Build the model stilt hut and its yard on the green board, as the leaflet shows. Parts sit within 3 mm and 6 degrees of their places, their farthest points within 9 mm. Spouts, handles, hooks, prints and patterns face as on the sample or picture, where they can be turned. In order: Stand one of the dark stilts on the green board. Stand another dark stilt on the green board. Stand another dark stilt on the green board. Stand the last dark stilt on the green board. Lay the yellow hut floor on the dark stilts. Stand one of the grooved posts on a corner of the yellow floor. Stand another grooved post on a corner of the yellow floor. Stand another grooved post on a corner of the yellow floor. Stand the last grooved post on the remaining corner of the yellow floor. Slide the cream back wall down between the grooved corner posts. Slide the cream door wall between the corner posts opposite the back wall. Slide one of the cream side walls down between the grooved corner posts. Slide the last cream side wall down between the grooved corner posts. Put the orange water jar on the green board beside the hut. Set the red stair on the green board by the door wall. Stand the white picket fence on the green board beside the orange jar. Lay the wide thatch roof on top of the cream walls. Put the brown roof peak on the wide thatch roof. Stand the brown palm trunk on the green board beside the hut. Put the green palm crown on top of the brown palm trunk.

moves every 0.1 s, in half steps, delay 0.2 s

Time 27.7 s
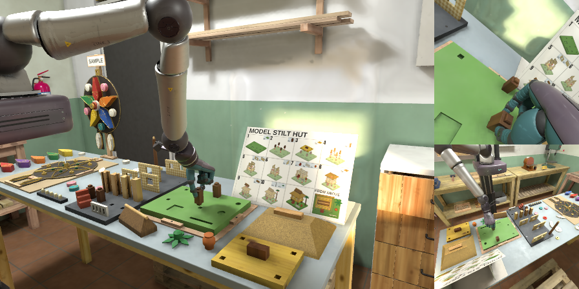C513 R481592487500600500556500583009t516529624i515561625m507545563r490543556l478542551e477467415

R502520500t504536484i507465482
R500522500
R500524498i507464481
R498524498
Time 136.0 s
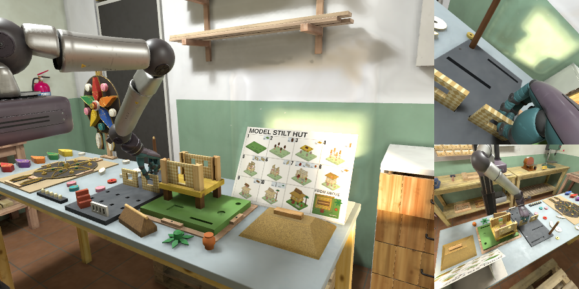C513 R429593537504600506555493583004t515536624i524555626m506555625r490540564l479539557e460484464

R500440498500514500500r500500497l500500498
R500422498500526500500m500494497r500500497l500500498
R500404498500538500500e495446503
R505392495500544500500m499494497r500501498l500501498e496442499
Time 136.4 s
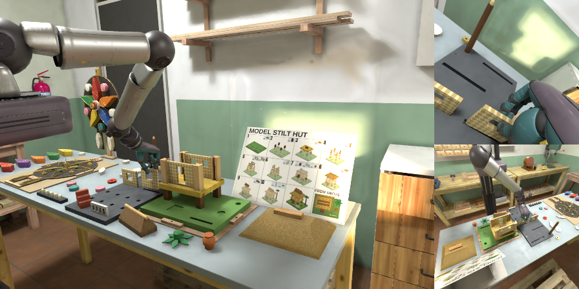C513 R429585536504600506559493581004t515536624i524554626m506556625r491540560l479539554e460479463

R509388493500548500500e494442499
R516388488500548500500e495440495
R520390485498548500500t502512497r499501499l500501499e497440490
R529394478498548500500
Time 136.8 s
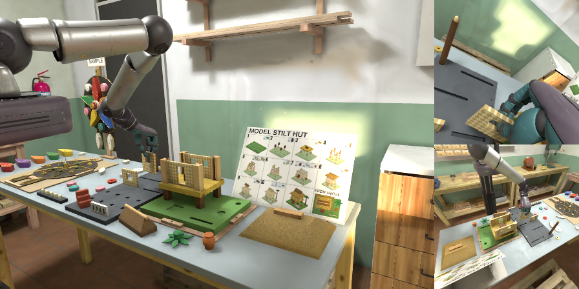C513 R430567536506600505577493563004t514536624i524554626m506555625r491541558l479540552e460469463

R543400470498548500500
R558418460500548500500t502512496r500501499l500501499
R574440450500548500500e518466456
R585464443500548500500e525480451
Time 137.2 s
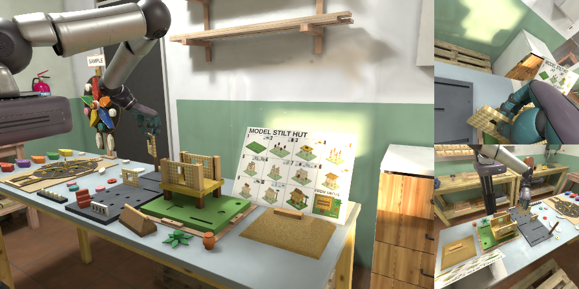C513 R435550532506600502592493539004t515536625i524554626m506555625r490541557l478541551e460459461

R592482438500548500500e527490449
R596492437500548500500e525494451
R596496437500548500500e525498449
R598496437500548500500
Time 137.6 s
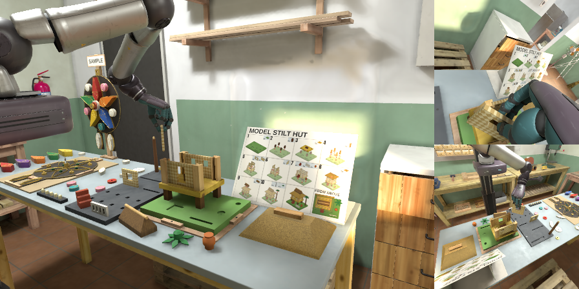C513 R450543523507600501599493512004t515536624i524554626m506555625r490542556l478542551e463454453

R598496437498548500500
R596496435498550500500
R596496435498550500500e519502454
R596500435500548500500e518508456
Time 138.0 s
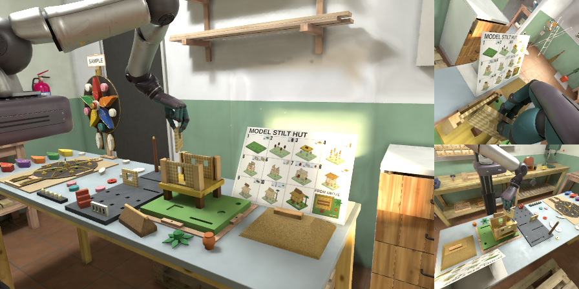C513 R468542511506600498598494481004t515536624i524554626m506555625r490542556l478542551e468453443

R596506437500548500500e518514458
R583516445500542498500
R562526458500536498500
R536526473500524498500
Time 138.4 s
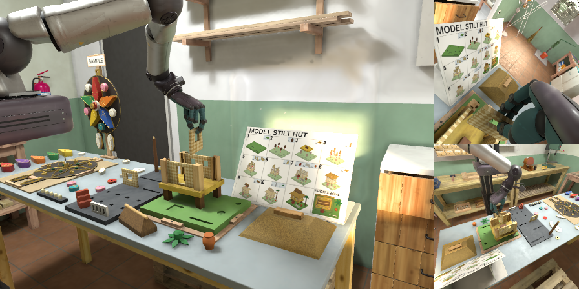C513 R483542502505600497590494457004t515536624i524554626m506555625r490542556l478542551e471454437

R516518486
hold
hold
hold
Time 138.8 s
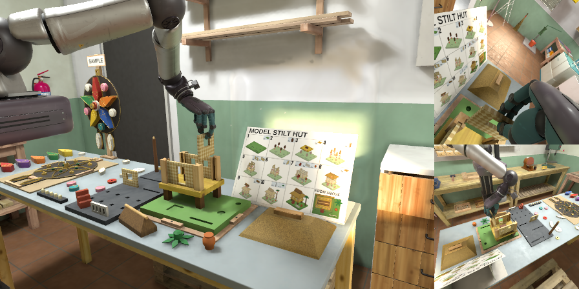C513 R489546498506600496583493445004t515536624i524554626m506555625r490542556l478542551e472457435

R498508500500504498500
R496512501500508498500
R496518501
R498522500
R498534498
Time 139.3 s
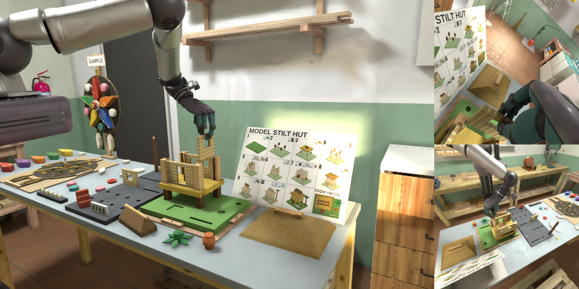C513 R489547498506600496582492443004t515536624i524554626m506555625r490542556l478542551e472458436

R498546498
R498556500
R498562500
R500564500e502542512
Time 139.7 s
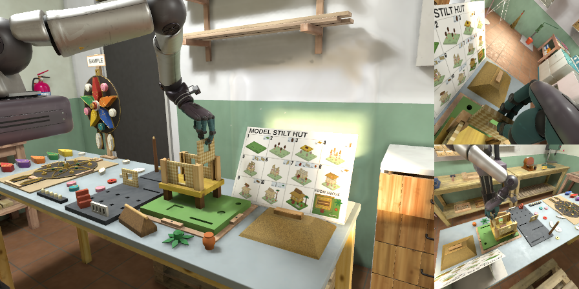C513 R489552498507600496581492442004t515536624i524554626m506555625r490542556l478542551e472461437

R498566498e503546510
R498560498
R498554498
R498542498
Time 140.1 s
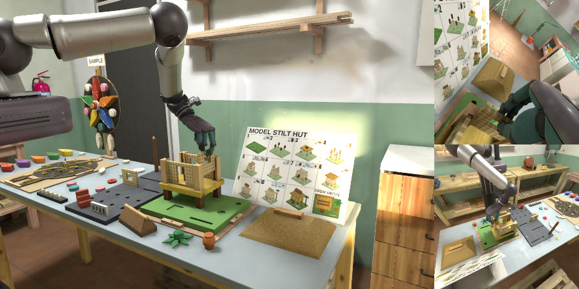C513 R489562498506600496581492442004t515536624i524554626m506555625r490542556l478542551e472468440

R500532498
hold
hold
hold
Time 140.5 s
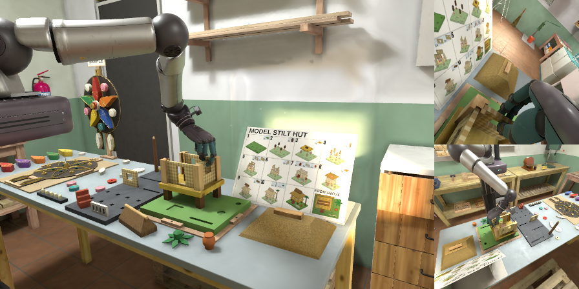C513 R489570498507600496581492442004t515536624i524554626m506555625r490542556l478542551e472473441

Rt501509497i499494498m500496498r500501500
Rt500503499i500498499m500499499
Rt500499500i500501500m500501500r500499500
Rt500497500i500504500m500503500r500499500
Rt500495500i500505500m500505500
Rt500490500i499513500m500511500r500500503l500498504
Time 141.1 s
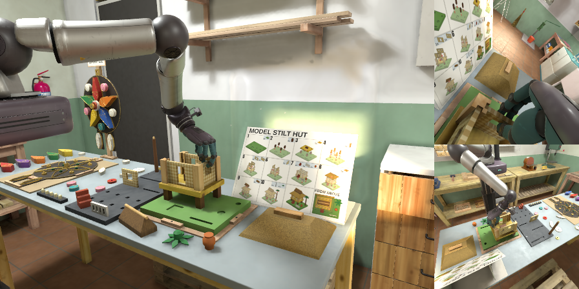C513 R489571498507600496581492442007t514534624i524555626m506556625r490542556l478542551e472473441

R498500500t501494500i499510500m500509500r500499504l500499503
Rm500505500r500499507l501498505
Ri500501500l500499503
Rr500500504
